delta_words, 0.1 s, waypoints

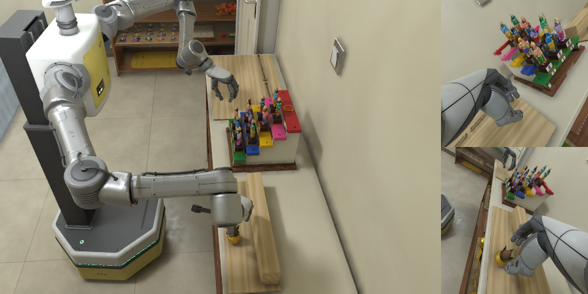R 53 947 675, 0 100 0, 41 0 91, 49, tips 13 18 134, 25 83 136, 7 83 136, -11 84 131. L 34 943 1312, 20 98 -7, -92 21 34, 27, tips 15 -29 134, 25 -72 135, 6 -73 135, -11 -73 131. Base. Camera 1045, 1 68 73, 100 -1 0

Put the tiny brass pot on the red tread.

R down 16 away 1 open 1t500500500i500501500m500499500r500500500 L close 1t500501500i500501500m500502499 B500500500
